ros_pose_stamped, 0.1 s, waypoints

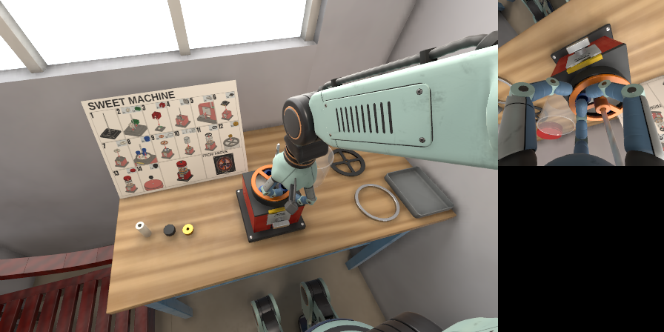R 310 24 155, 10 0 -100, 84 54 8, 21, tips 0 -23 133, 14 9 133, -14 9 133. Base. Camera 63 189 619, 59 -17 -79, -28 -96 0
pose: {position: {x: 0.3105, y: 0.0239, z: 0.1553}, orientation: {x: 0.478, y: 0.877, z: 0.025, w: 0.041}}
gripper: {position: 0.0214}
thumb: {thumb_x: 0.0000, thumb_y: -0.0229, thumb_z: 0.1328}
index: {index_x: 0.0137, index_y: 0.0090, index_z: 0.1329}
middle: {middle_x: -0.0141, middle_y: 0.0091, middle_z: 0.1325}
base: {forward: 0.0000, left: 0.0000, turn_left: 0.000}

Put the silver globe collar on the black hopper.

pose: {position: {x: 0.3105, y: 0.0239, z: 0.1553}, orientation: {x: 0.482, y: 0.875, z: 0.028, w: 0.040}}
gripper: {position: 0.0252}
thumb: {thumb_x: 0.0000, thumb_y: -0.0204, thumb_z: 0.1328}
index: {index_x: 0.0169, index_y: 0.0106, index_z: 0.1332}
middle: {middle_x: -0.0172, middle_y: 0.0107, middle_z: 0.1327}
base: {forward: 0.0007, left: -0.0005, turn_left: 0.000}
